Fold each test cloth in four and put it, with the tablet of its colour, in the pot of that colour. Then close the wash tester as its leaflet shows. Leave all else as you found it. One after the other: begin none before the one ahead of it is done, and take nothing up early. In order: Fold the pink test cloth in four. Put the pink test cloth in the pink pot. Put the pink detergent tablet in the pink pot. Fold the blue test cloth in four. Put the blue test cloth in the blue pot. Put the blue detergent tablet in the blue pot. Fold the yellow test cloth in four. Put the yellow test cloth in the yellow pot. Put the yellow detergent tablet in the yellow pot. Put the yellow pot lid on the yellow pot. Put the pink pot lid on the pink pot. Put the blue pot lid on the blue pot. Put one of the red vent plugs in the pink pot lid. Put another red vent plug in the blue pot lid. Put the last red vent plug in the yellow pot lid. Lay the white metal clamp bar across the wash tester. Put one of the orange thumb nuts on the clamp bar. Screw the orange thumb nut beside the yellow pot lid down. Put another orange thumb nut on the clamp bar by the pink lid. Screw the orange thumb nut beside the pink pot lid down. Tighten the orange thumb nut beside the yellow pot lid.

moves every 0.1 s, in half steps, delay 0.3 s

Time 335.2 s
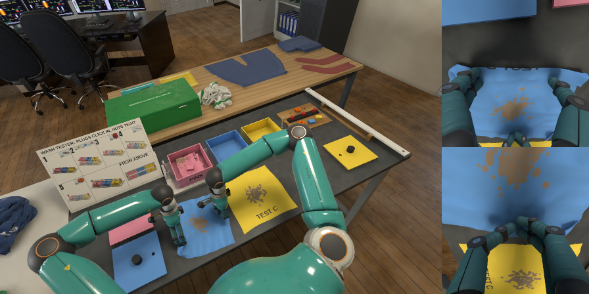C546 R487706360499600501455499589000t500492644i512509646m488509645e557628380 L445706347500600500473501596112t500565645i512436646m488436647e391631299

L492506496
L490506496
L488506493
L488506493
L488506493
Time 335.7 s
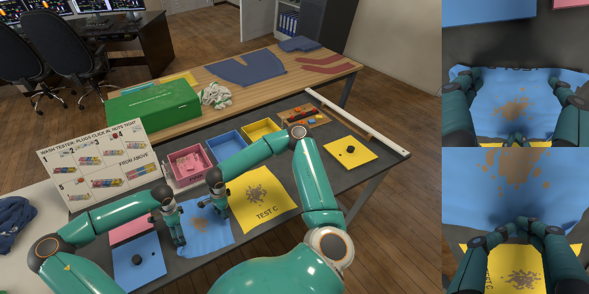C546 R487706360499600501455499589000t500492644i512509646m488509645e557628380 L444706346500600500473500596113t500566645i512436647m488436647e390631298

L488506495t500498501
L488504495
L488504493t500497501
L488506493
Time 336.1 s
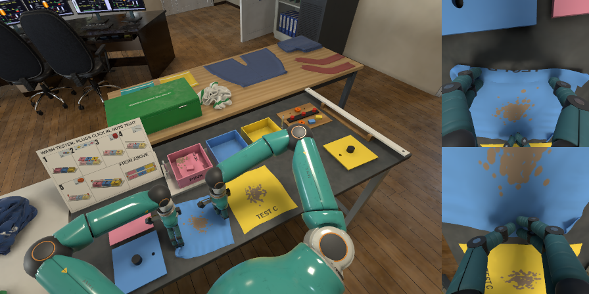C546 R487706360499600501455499589000t500492644i512509646m488509645e557628380 L443706345500600500473501596113t500566645i512436647m488436647e389631296

L488504495
L488504495
hold
L494506498498498500500
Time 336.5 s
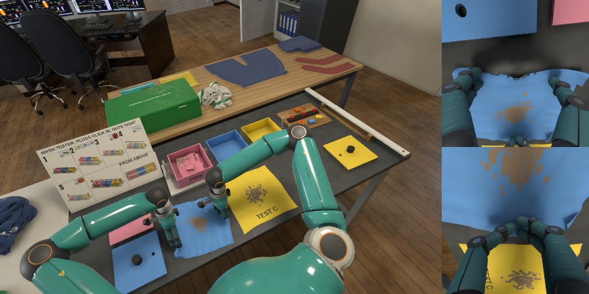C546 R487706360499600501455499589000t500492644i512509646m488509645e557628380 L441706344500600500473500596112t500566645i512436647m488436647e388631294

L496506498
Lm500500499
L498504498
R500502500498498498500 L498498498t500494501i500503501m500503501
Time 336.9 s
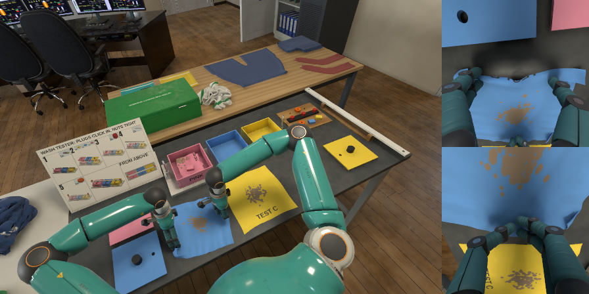C546 R487706360499600501455499589000t500492644i512509646m488509645e557628380 L440706344501600500473500596112t500565646i512436647m488436647e387631293

R500494500 L498492500498502500500t500489502i500507501m500507502
R500484502500494500500t500498501m500502501 L498482502500506500500t500487502i500509501m500509502
R500476500500490500500t500496501i500503501m500504501 L500474506502510502500i500508501m500508501
R500474492500480500500t500495500i500504500 L499472512502522502500t500494500i500505500m500506500
R499476486500472500500t500495500m500504500 L499474520500532500500t500499499i500502500m500502500
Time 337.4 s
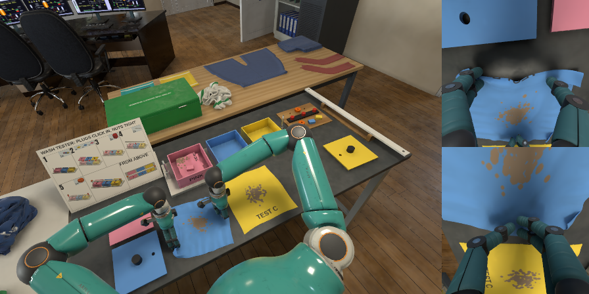C546 R487705360500600500454500589003t500490645i512511646m488510646e557627380 L439705344501600499474501597100t500558647i512441648m488440648e387631293

R499480478500468500500t500496500i500503500m500503500 L497478530500536500500t500507498i500498499m500498499e509494512
R499482470500468500500t500496500i500503500m500504500e494486494 L494480536500536500500t500500498i500504498m500504498e511494517
R500484464500468500500e490484494 L494482538500534500500i500507499m500507499e513498519
R498484460500468500500t500497500i500503500m500503500 L494484540500534500500t500492499i500510499m500510499e513498521
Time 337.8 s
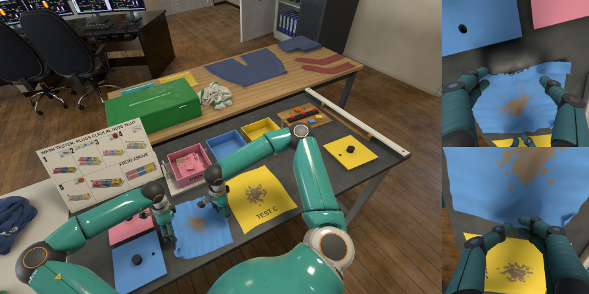C546 R488699358500600500439500580012t500485645i512514646m488514647e557625379 L439699347500600500493500600087t500551647i512447648m488447648e389629294

R496486458500468500500 L494488540500536500500t500499500i500501500m500501500
R496490456498468500500t500498500i500503500m500502500 L498490538500536500500t500495500i500502500m500502500
R494492458498468500500 L500496532500536500500i500505500m500505500
R492494462500468500500t500498500i500502500m500502500 L505498524502536500500t500490500i500509500m500509500
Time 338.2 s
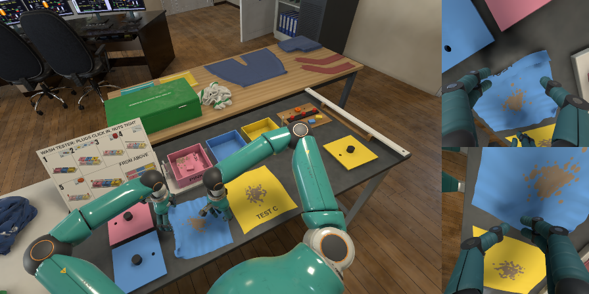C546 R487696350500600501422500562019t500481645i512517647m488517647e554622378 L438695356500600500519500598078t500549645i512454647m488454647e392629299

R488496467500468500500 L509498520502536500500t500491500i500511500m500511500
R485498473500468500500 L511500519500536500500t500490500
R483500477498468502500 L515502519500534500500t500496500i500505500m500505500
R479502479498468502500 L517502517500534500500t500495500i500505500m500505500
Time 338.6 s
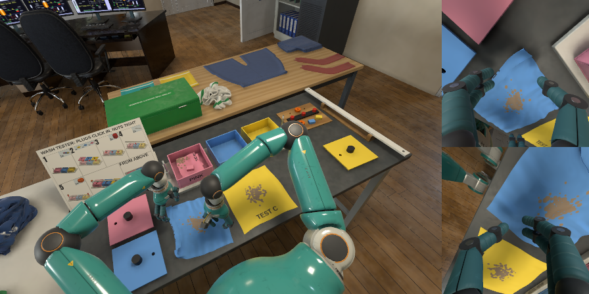C546 R486694341500600500409500541023t500479645i512520647m488519647e549622377 L439694362500600500545500589066t500543646i512459647m488459647e394630303

R477502479500470500500 L519502517500536500500t500495500i500505500m500505500
R475502477500468500500e464500490 L521502517502536500500t500495500i500505500m500505500
R471504477500468500500 L523504519502536500500t500495500i500505500m500505500
R471506479500468500500 L525506519500536500500t500495500i500505500m500505500
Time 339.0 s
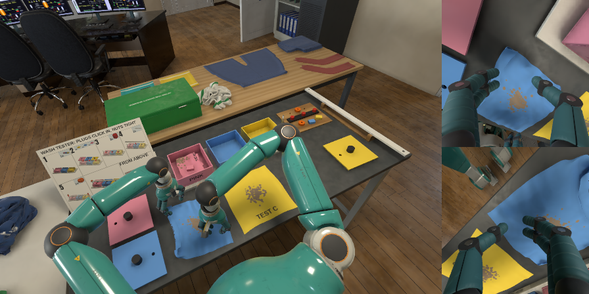C546 R482694336500600500402500518024t500479645i512520647m488520647e542624376 L442694366500600500567500574051t500535646i512467647m488467647e397632308

R469508479500468502500 L527508517500534500500t500495500i500505500m500505500
R467508478500470502500 L527508517500534500500t500495500i500505500m500505500e521502521
R469508481500472500500 L525508515500532500500t500495500i500505500m500505500
R473508485500476500500 L523508513500528500500t500495500i500505500m500505500
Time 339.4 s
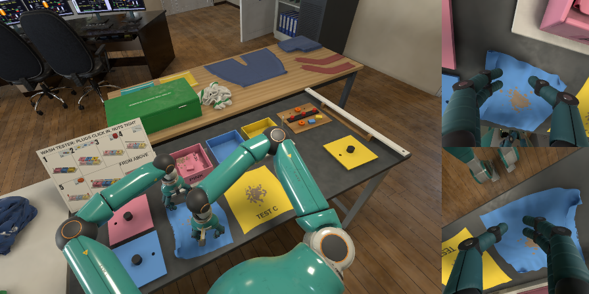C546 R476695331500600500400500494024t500479645i512520647m488520647e534625374 L447695370500600500585500553039t500529646i512473647m488473647e401634313

R478506491500482500500 L518506509502518500500t500497499i500502499m500502499
R486504495500490500500 L512504505502512500500t500494499i500505499m500505499
R494502496500496502500 L504502502t500498500i500502500m500502500
Lt500495499i500504499m500504499
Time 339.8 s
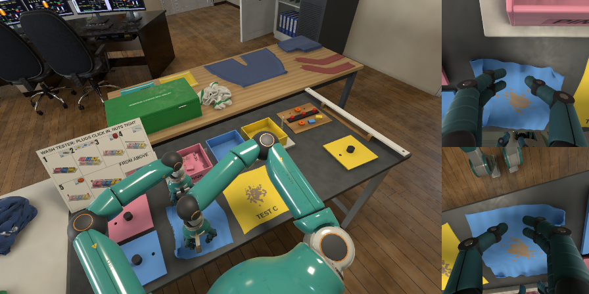C546 R469697327500600500403500474024t500479645i512520647m488520647e527627372 L453697373500600500595500532027t500523646i512478647m488478647e405635316

R502500500500500500500 L500500500t500501501i500499501m500499501
hold
hold
hold
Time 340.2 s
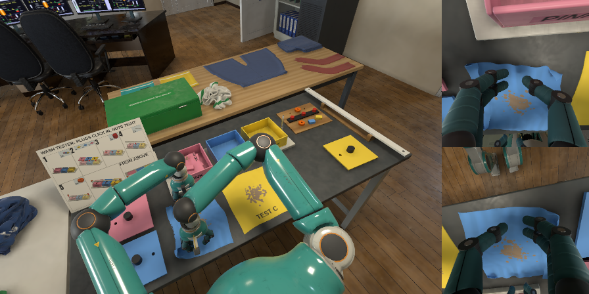C546 R468697327500600500404500471024t500479645i512520647m488520647e527628372 L453697374500600500596500529020t500519645i512482646m488481646e405635317

hold
L500500498
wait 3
R498510500500498500500 L502500500
R496518500500496500500 L506500498t500499500i500501500m500501500
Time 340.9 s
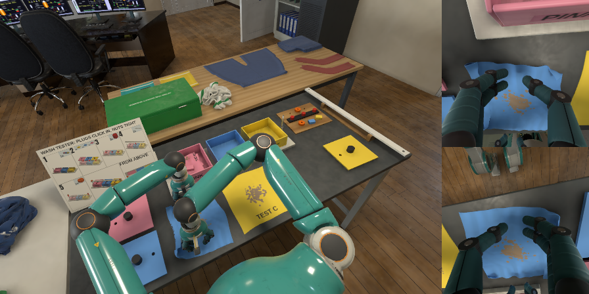C546 R468697327500600500404500471024t500479645i512520647m488520647e527628372 L453697373500600500596500529023t500521646i512480647m488480647e405635317

R496520500500496500500 L512500499
R496520500500496500500 L516500497
R498520498 L518500497t500499500i500502500m500502500
R500522500500498500500 L520500495i500501500m500501500
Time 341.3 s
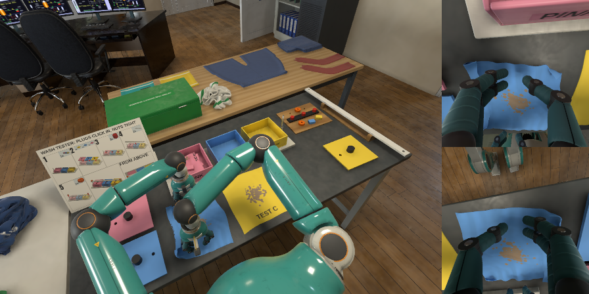C546 R467700327500600500405500469024t500479645i512520647m488520647e526629372 L455697373500600500596500529022t500520646i512481647m488480647e406635317

R500522500 L520500495t500496499i500504499m500503499
R500520500 L520502497t500497500i500503500m500503500
L520502497t500496499i500503499m500503499
R502506500 L520502495t500499500i500502500m500503500
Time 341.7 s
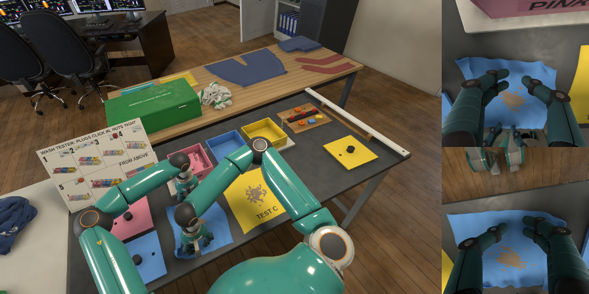C546 R467705327500600500405500468024t500479645i512520647m488520647e524632372 L459697372500600500596500529019t500518646i512482647m488482647e407635318

Rt500504499i500497499m500497499 L518502495t500497499i500502499m500502499
Rt500508498i500494499m500494499 L516504497t500499500i500502500m500502500
Rt500510497i500492498m500492498 L516504497t500498500
Rt500508497 L516504497t500499501i500502501m500502501
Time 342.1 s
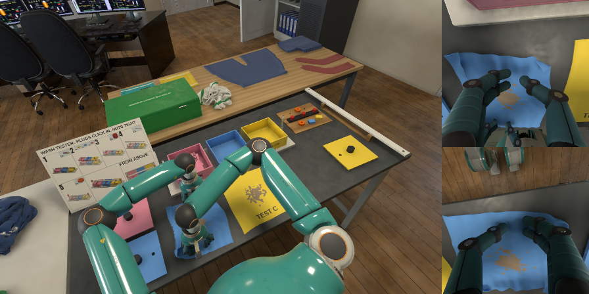C546 R467706326500600500405500468023t500479645i512519646m488519646e524633373 L463698371500600500596500529012t500515645i512485646m488485646e409635320

Rt500506498i500495499m500495499 L516504497t500499500i500501500m500501500
Rt500504499i500496499m500496499 L514504499t500495498i500504499m500504499
Ri500497500 L514504499t500498500i500501500m500501500
Rt500502500i500497500m500497500 L514506497t500496499i500503499m500503499
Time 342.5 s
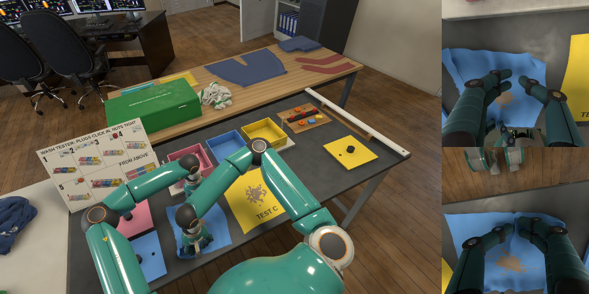C546 R467706327500600500405500468005t500490642i512511644m488511644e524633373 L467699371500600500596500529009t500514645i512487647m488487647e411635321

Rt500502500 L512506497t500501501i500500501m500500501
Rt500502500i500498500m500498500 L510506496t500497499i500503499m500503499
Rt500503500i500498500m500498500 L510508496t500497501i500504501m500504501
Rm500498500 L510512498
